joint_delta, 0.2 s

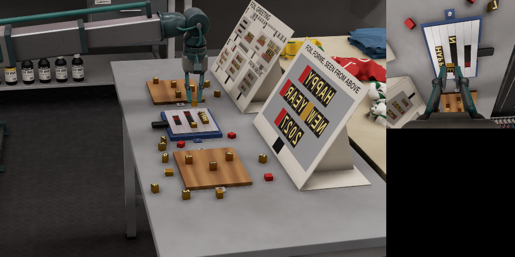R joints 0 95 173 192 0 -95 -84, 872 3 94, 0 0 -100, -100 9 0, 17. Torso joints 561. Base. Camera 482 -1742 808, 20 89 -42, 98 -21 2

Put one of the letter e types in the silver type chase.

R522481493493497518434490 B500500500
